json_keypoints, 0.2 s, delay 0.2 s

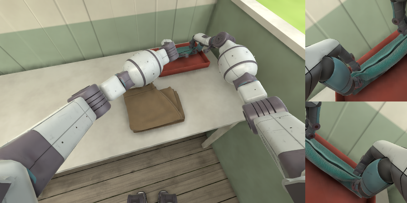R 952 -280 71, 30 15 -94, 84 42 34, 4, tips 21 49 151, 27 74 154, 5 74 155. L 902 -91 68, 34 3 -94, -94 -5 -34, 2, tips 26 -50 152, 34 -73 155, 5 -71 154. Base. Head 0 58. Camera 133 0 705, 53 0 -85, 0 -100 0
{"right": {"points": [915.3, -297.3, 184.1, 941.5, -284.6, 67.1, 961.7, -274.5, 75.1], "thumb": [21.1, 49.5, 151.2], "index": [27.3, 74.0, 154.4], "middle": [5.0, 73.6, 154.6]}, "left": {"points": [861.6, -94.3, 180.5, 892.2, -91.5, 64.0, 912.5, -90.4, 71.3], "thumb": [26.3, -49.8, 151.7], "index": [33.5, -73.0, 154.9], "middle": [5.5, -70.6, 153.9]}, "base": [0.0, 0.0, 0.000], "head": [-0.001, 1.012]}

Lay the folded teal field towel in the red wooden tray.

{"right": {"points": [913.5, -294.1, 171.2, 926.4, -287.9, 51.6, 943.9, -279.1, 55.6], "thumb": [26.1, 78.0, 138.1], "index": [29.0, 50.1, 144.4], "middle": [6.6, 62.5, 148.9]}, "left": {"points": [863.2, -97.6, 167.6, 877.0, -95.6, 47.9, 896.6, -94.5, 51.9], "thumb": [25.8, -80.1, 137.4], "index": [29.2, -49.4, 144.6], "middle": [6.8, -61.1, 149.6]}, "base": [0.0, 0.2, 0.001], "head": [0.002, 1.012]}
